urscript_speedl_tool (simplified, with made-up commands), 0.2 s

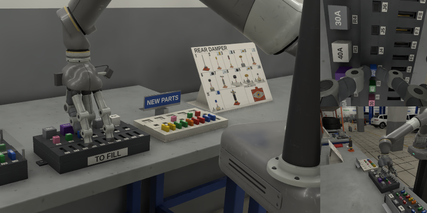R -193 381 1032, 3 100 -4, 62 -5 -78, 4, tips 0 -15 175, 30 95 176, 0 12 177, -30 95 176. Camera 1317, 1 29 96, 100 -4 0

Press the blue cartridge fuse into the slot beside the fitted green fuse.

speedl(in_tool([0.000, -0.002, 0.037, 0.00, 0.00, 0.00]), a=5)
rq_move(255)
set_thumb([0.000, 0.000, 0.000])
set_index([0.000, 0.000, 0.000])
set_middle([0.000, 0.000, 0.000])
set_ring([0.000, 0.000, 0.000])
